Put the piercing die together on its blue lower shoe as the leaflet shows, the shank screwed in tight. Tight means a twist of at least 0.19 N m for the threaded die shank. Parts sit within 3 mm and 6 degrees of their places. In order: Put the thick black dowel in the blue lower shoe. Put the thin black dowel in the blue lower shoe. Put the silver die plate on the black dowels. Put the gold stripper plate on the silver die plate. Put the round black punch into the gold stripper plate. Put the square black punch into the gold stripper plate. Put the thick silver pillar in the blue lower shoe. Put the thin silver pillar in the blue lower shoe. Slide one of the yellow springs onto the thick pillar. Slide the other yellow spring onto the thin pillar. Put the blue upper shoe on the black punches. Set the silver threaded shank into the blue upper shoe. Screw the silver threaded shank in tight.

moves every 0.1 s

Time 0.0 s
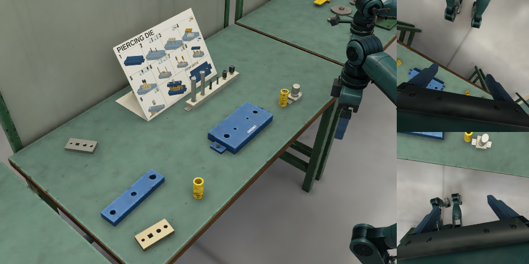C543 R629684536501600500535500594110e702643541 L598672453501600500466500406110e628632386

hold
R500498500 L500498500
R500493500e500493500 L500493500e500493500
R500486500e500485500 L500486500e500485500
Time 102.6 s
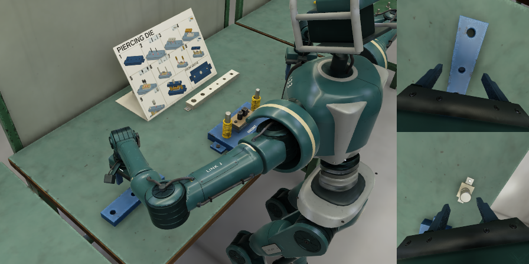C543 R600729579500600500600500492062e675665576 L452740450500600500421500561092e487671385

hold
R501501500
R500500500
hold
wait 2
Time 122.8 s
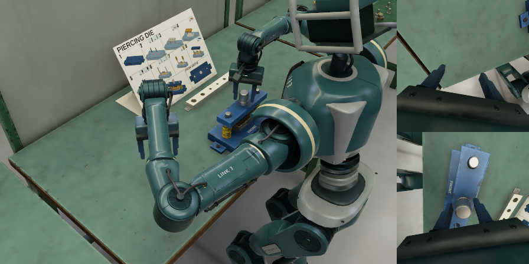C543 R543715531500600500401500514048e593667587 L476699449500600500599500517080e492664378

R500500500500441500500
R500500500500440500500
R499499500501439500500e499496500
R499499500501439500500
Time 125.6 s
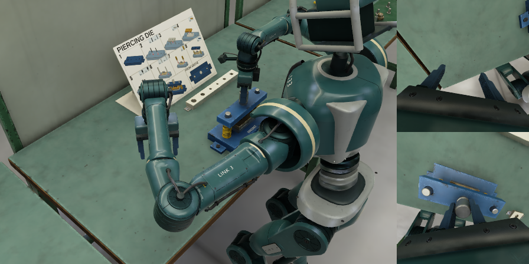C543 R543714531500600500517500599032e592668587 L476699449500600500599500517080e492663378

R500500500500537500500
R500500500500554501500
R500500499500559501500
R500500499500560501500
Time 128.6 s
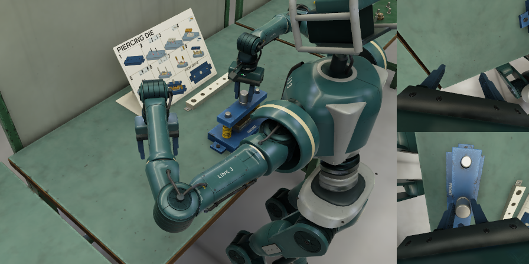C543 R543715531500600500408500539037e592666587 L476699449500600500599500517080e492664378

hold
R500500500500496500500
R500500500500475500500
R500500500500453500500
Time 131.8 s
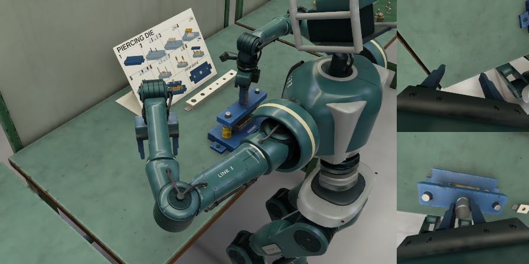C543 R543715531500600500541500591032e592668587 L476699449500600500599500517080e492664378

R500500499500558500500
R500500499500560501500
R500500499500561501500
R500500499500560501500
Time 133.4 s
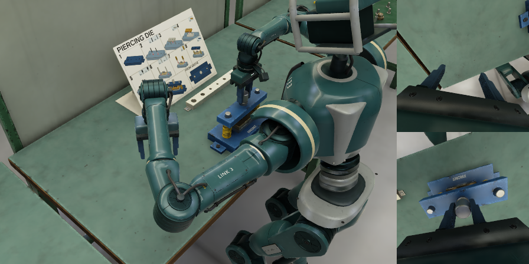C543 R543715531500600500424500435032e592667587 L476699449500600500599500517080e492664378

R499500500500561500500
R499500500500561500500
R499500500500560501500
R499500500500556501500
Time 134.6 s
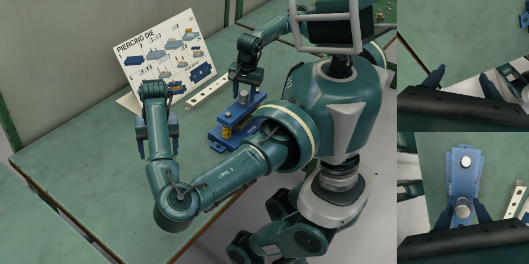C543 R543715531500600500408500539048e592667587 L476699449500600500599500517080e492664378

R500500500500495500500
R500500500500475500500
R500500500500453500500
R500500500500442500500
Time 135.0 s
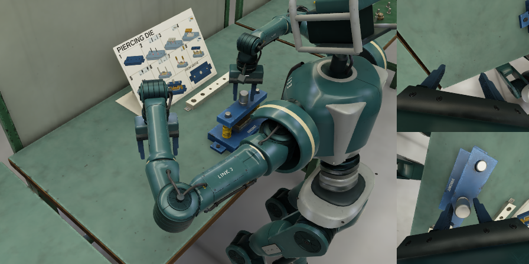C543 R543715531500600500400500493048e592667587 L476699449500600500599500517080e492664378

R500500500500439500500e499498499
R500500500501440500500
R500500500500440500500
R500500500500440500500
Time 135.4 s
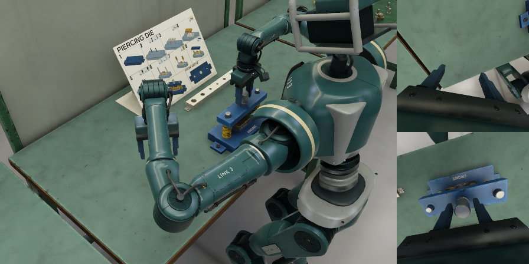C543 R543715531500600500443500418048e592667587 L476699449500600500599500517080e492664378

R500500500500440500500
R500500500500440500500
R500500500500439500500
R500500500500439500500e499498499
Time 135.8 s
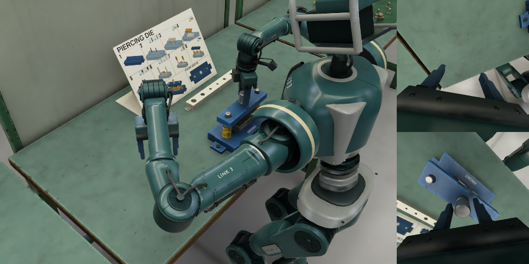C543 R543715531500600500530500405048e592668587 L476699449500600500599500517080e492664378

R500500500501440500500 Le501497499
R500500500500440500500
R500500500500440499500
R500500501500440500500
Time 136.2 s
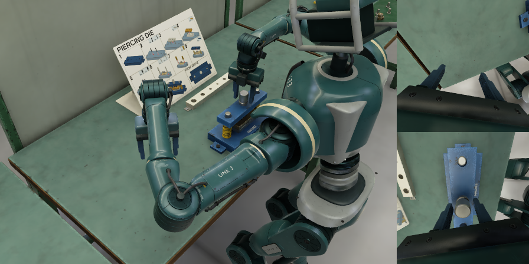C543 R543715531500600500593500463048e592667587 L476699449500600500599500517080e492663378

R500500500500440500500
R500500500500439500500
R500500500500440500500
R500500500501440500500
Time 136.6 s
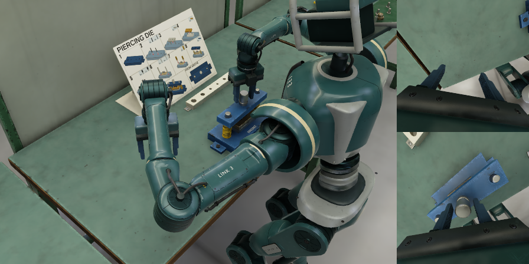C543 R543715531500600500587500550048e592668587 L476699449500600500599500517080e492663378

R500500500501440500500
R500500500500440499500
R500500500500444499475
R500500500500465500500
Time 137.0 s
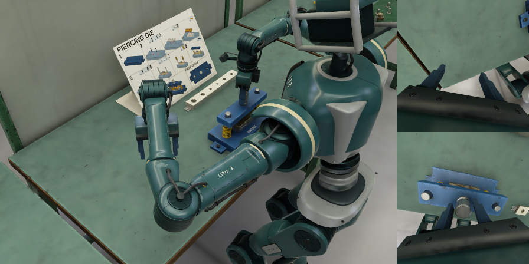C543 R543715531500600500521500598040e592669587 L476699449500600500599500517080e492663378

R500500500500487500500
hold
hold
hold
R500500500500504500500
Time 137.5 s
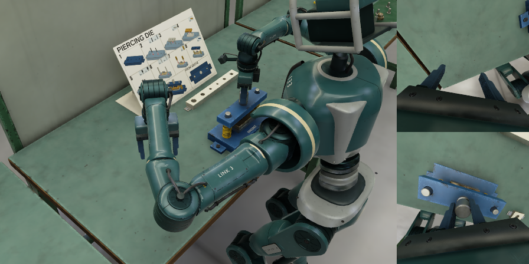C543 R543715531500600500517500599031e592669587 L476699449500600500599500517080e492663378

R500500500500525500500
R500500500500548500500e500497500
R500500500500558500500
R500500500500560500500
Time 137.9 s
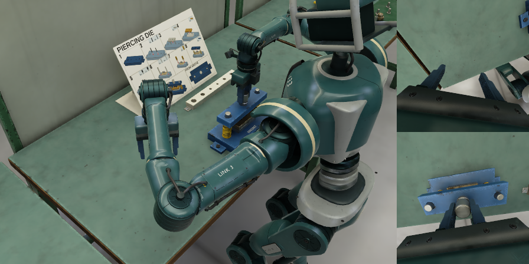C543 R543715531500600500568500573031e592668587 L476699449500600500599500517080e492663378

R500500500500560500500
R500500499500560501500
R500500499500560501500
R499500500500560501500e501497501
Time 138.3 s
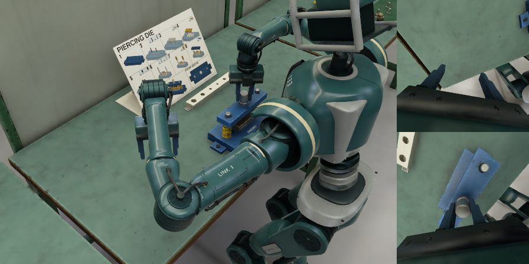C543 R543715531500600500600500492031e592669587 L476699449500600500599500517080e492663378

R499500500500561501500
R499500500500560501500
R499500500500561501500
R499500500500561501500
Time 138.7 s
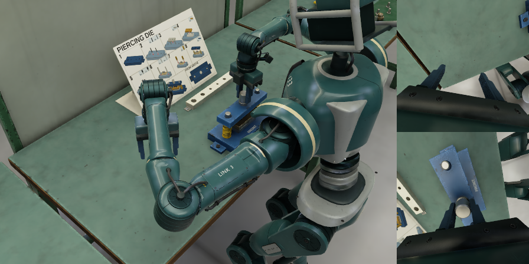C543 R543715531501600500556499417031e592668587 L476699449500600500599500517080e492663378

R499500500500560501500e499497499
R499500500501560501500
R499500500501560501500
R499500500501561501500
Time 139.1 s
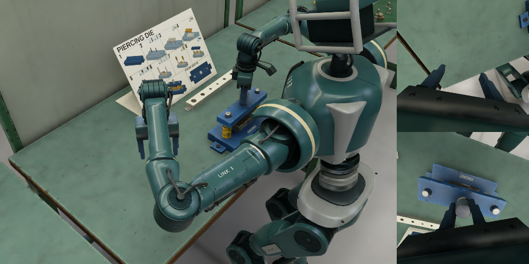C543 R543715531501600500481500402031e592668587 L476699449500600500599500517080e492664378

R499500500501560501500
R499500500501560501500
R499500500501561501500
R499500500501560500500
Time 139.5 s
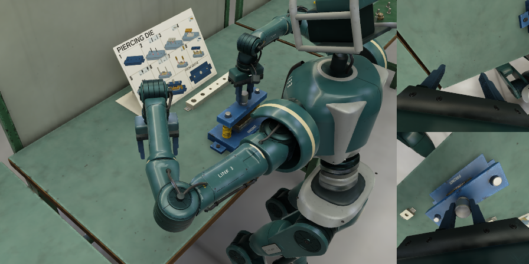C543 R543715531500600500407500464031e592668587 L476699449500600500599500517080e492664378

R499500500500560500500e500495500
R499500500500557501500
R500500500500535500500
R500500500500513500500
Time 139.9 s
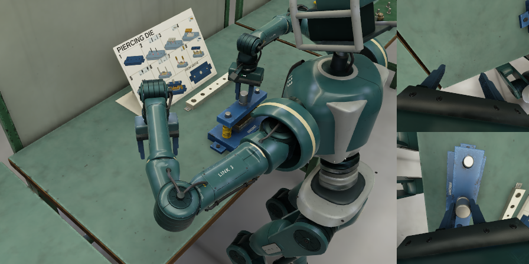C543 R543715531500600500406500535031e592667587 L476699449500600500599500517080e492663378

hold
hold
R500500500500500500517
hold
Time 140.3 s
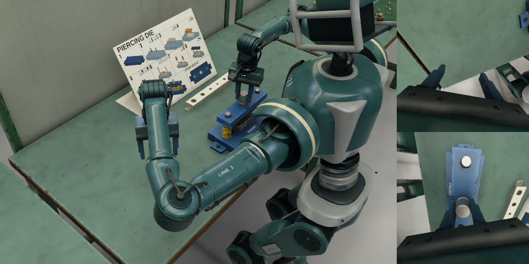C543 R543715531500600500408500539034e592667587 L476699449500600500599500517080e492663378

hold
hold
R500500500500496500500
R500500500501477500500
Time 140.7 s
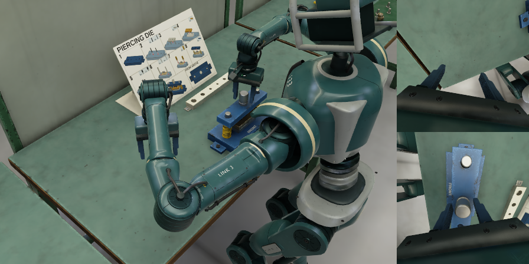C543 R543715531500600500408500538048e592667587 L476699449500600500599500517080e492663378

R500500500501455500500
R500500500500444500500
R500500500500441500500
R500500500500440500500
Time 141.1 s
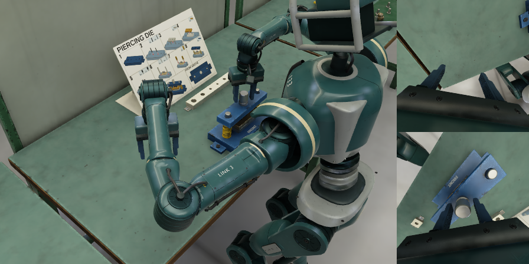C543 R543715531500600500407500463048e592667587 L476699449500600500599500517080e492663378

R500500500500440500500
R500500500500440500500
R500500500500439500500
R500500500501440499500
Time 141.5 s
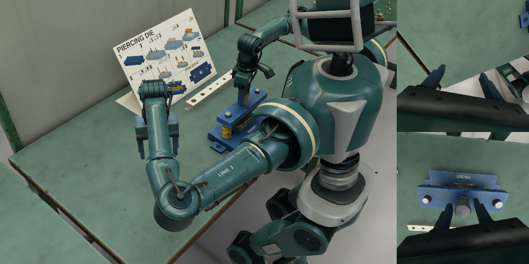C543 R543715531500600500472500404048e593668587 L476699449500600500599500517080e492663378

R500500500501440499500
R500500500500440500500
R500500500500440500500
R500500500500440500500
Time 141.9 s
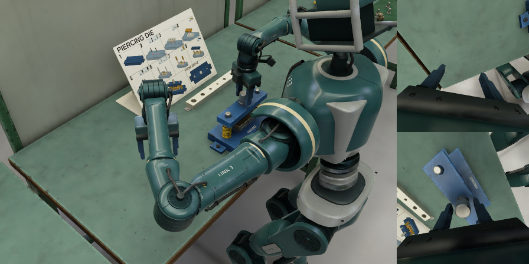C543 R543715531500600500557500418048e592668587 L476699449500600500599500517080e492663378

R500500500500440499500
R500500500500440499500
R500500500500440500500
R500500500500439500500
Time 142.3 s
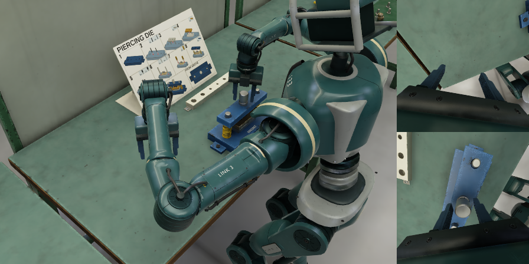C543 R543715531500600500600500493048e592669587 L476699449500600500599500517080e492663378

R500500500500440500500
R500500500500440500500e500497500
R500500500500440500500
R500500500501441499500
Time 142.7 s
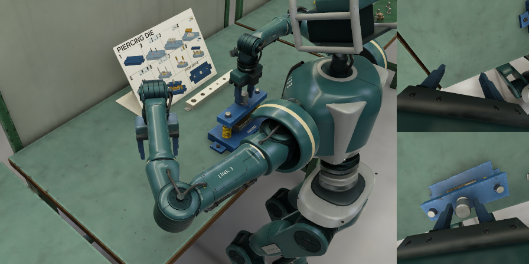C543 R543716531500600500568500574048e593668587 L476700449500600500599500517080e492664378

R499500500501446500475
R500500500500467500500
R500500500500488500500
R500500500
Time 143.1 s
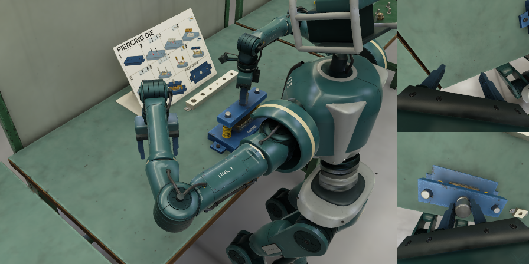C543 R543715531500600500522500597032e592669587 L476699449500600500599500517080e492664378

hold
hold
R500500500500504500500
R500500500500521500500
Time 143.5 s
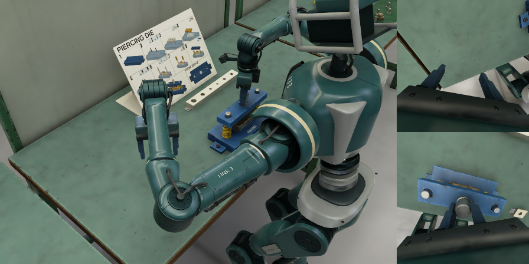C543 R543715531500600500523500597032e592669587 L476699449500600500599500517080e492664378

R500500500500540500500
R500500500500552500500
R500500500500558500500
R500500500500560501500
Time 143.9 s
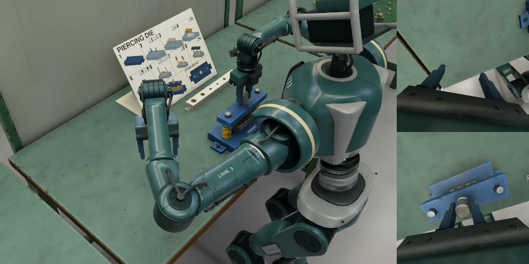C543 R543715531500600500575499566032e592669587 L476699449500600500599500517080e492664378

R500500500500560501500e500497500
R499500500500560501500 Le500499500
R499500500500560501500
R499500500500560501500
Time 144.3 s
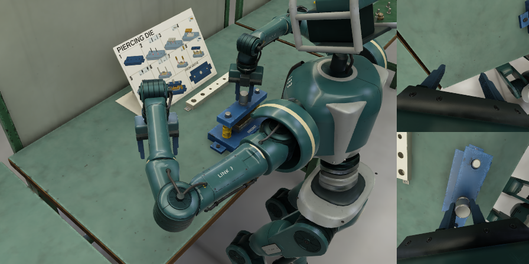C543 R543715531501600500596499472032e592668587 L476699449500600500599500517080e492663378

R499500500500561501500
R499500500500561501500
R499500500500560501500
R499500500501560501500
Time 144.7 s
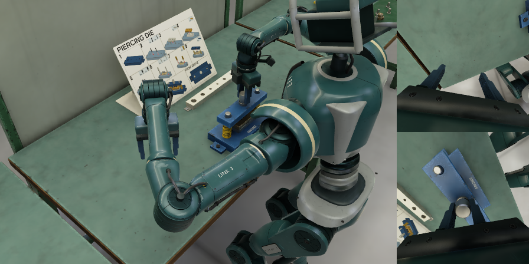C543 R543716531501600500538499407032e592668587 L476699449500600500599500517080e492664378

R499500500501561501500
R499500500501560501500
R499500500501560501500
R499500500501560501500
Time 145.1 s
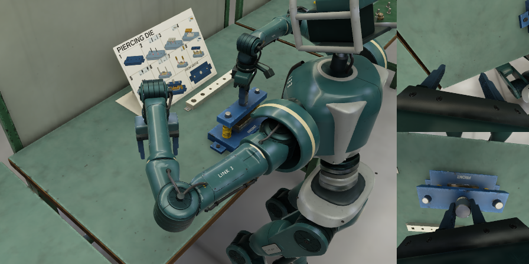C543 R543716531501600499451500413032e592668587 L476699449500600500599500517080e492664378

R499500500501561501500
R499500500501560501500e499495500
R499500500501559500500 Le500500500
R500500500500556500500
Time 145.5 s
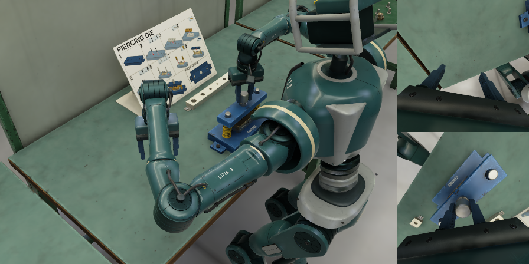C543 R543716531500600500402500483032e592667587 L476699449500600500599500517080e492664378

R500500500500550501500
R500500500500531500500
R499500500500512500500
R499500500
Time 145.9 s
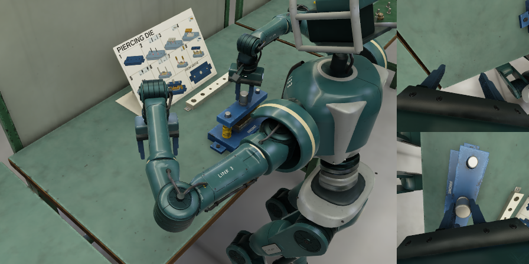C543 R543716531501600500404500528032e592666587 L476699449500600500599500517080e492664378

hold
R499500500500503501500
R499500500500509501500
R499500500500514500500
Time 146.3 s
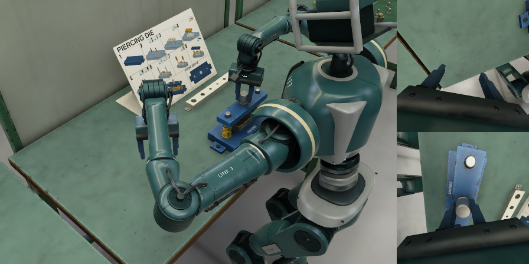C543 R543716531501600500406500534031e592666587 L476699449500600500599500517080e492664378

R499500500500515500500
R499500500500513501500
R499500500500509501500
hold
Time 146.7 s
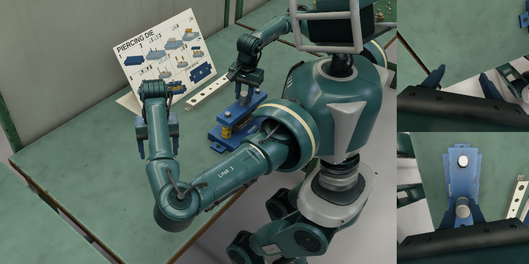C543 R543716531501600500412500547032e592666587 L476699449500600500599500517080e492664378

hold
R499500500500501501522
hold
R500500500
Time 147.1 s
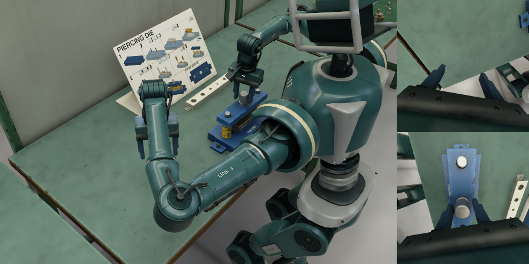C543 R543716531500600500412500548048e592666587 L476699449500600500599500517080e492664378

hold
hold
hold
R500498500
R500487500
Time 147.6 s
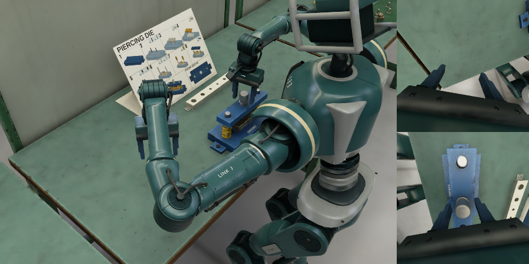C543 R543715531500600500412500548054e592666587 L476699449500600500599500517080e492664378

R500475500
R502468501500499500500
R505467504500496499500e506474501
R514471516500487499500e523473507
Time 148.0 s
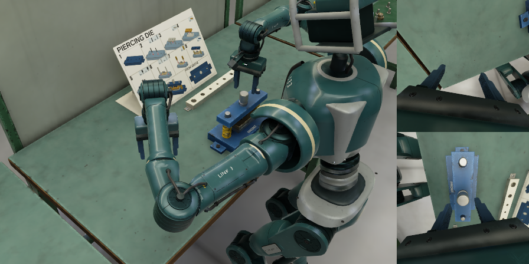C543 R544703532500600500411500546054e593658587 L476699449500600500599500517080e492664378

R524476527500477500500e541477512
R531480534500471500500e549488513
R532482536500470500500
R527486530500474499500
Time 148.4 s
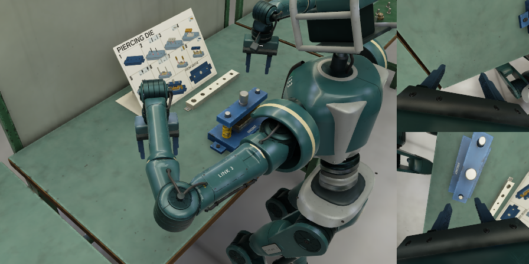C543 R555693545499600500400499509054e613653592 L476699449500600500599500517080e492663378

R521490523500480499500
R512494513500489499500
hold
hold
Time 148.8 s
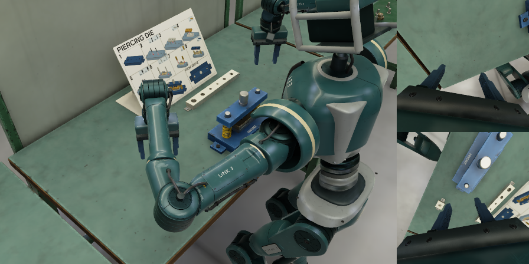C543 R561690551500600500400500490054e621654593 L476699449500600500599500517080e492664378

hold
hold
hold
hold
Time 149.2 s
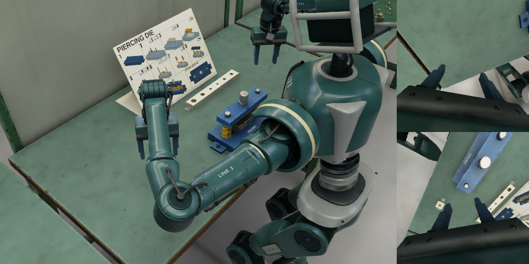C543 R561691551501600500400501490054e621654593 L476699449500600500599500517080e492664378

hold
hold
hold
hold
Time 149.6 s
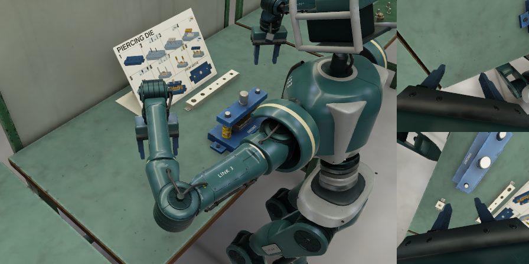C543 R561691551501600500400501491054e621654593 L476699449500600500599500517080e492664378

done
